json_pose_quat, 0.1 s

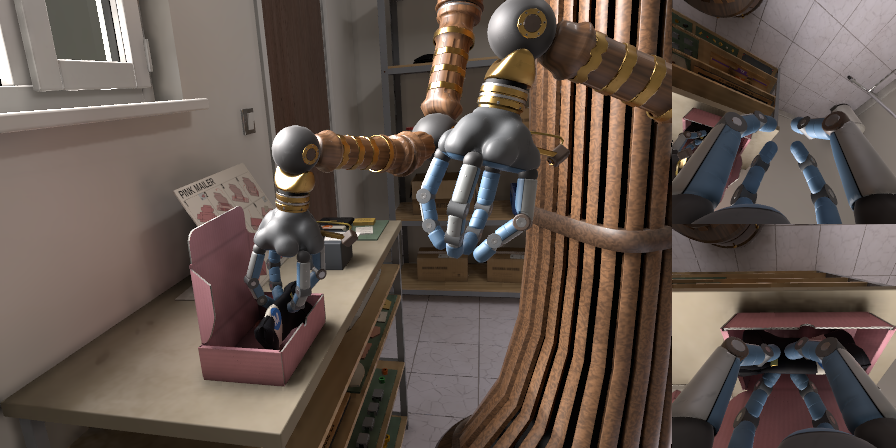R 629 74 83, 15 -10 -98, 96 26 12, 31, tips 0 -21 176, 19 -4 176, -2 29 176, -23 3 177. L 417 359 240, 31 1 -95, -67 71 -22, 36, tips 0 28 179, 28 0 179, 0 -28 178, -28 0 179. Base. Camera 735 966 454, -22 -94 -25, -96 25 -8
{"right": {"position": [0.629, 0.074, 0.083], "rotation": [0.089, 0.610, 0.787, 0.006], "gripper": 0.031, "thumb": [0.000, -0.021, 0.176], "index": [0.019, -0.004, 0.176], "middle": [-0.002, 0.029, 0.176], "ring": [-0.023, 0.003, 0.177]}, "left": {"position": [0.417, 0.359, 0.240], "rotation": [0.148, -0.379, 0.912, -0.057], "gripper": 0.036, "thumb": [0.000, 0.028, 0.179], "index": [0.028, 0.000, 0.179], "middle": [0.000, -0.028, 0.178], "ring": [-0.028, 0.000, 0.179]}, "base": [0.000, 0.000, 0.000]}

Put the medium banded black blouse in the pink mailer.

{"right": {"position": [0.633, 0.072, 0.072], "rotation": [0.087, 0.609, 0.788, 0.008], "gripper": 0.015, "thumb": [-0.003, -0.002, 0.164], "index": [0.010, 0.007, 0.171], "middle": [0.002, 0.019, 0.171], "ring": [0.004, -0.014, 0.160]}, "left": {"thumb": [0.000, 0.027, 0.179], "index": [0.028, 0.000, 0.178], "ring": [-0.028, 0.000, 0.178]}}
